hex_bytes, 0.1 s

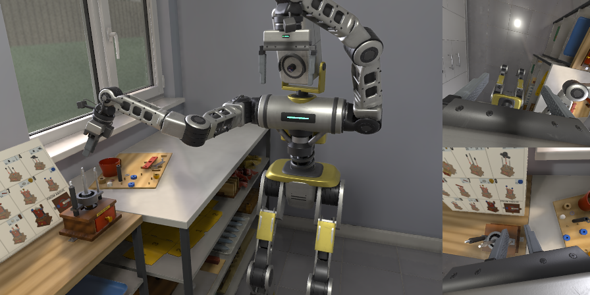R -458 391 1117, -48 88 1, 4 1 100, 33. L 163 139 906, 0 100 0, -93 0 36, 110. Base. Camera 624, -1 33 94, 100 3 0

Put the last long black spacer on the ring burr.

7EA9368387CF7FF860B40800800800800800800000800800800
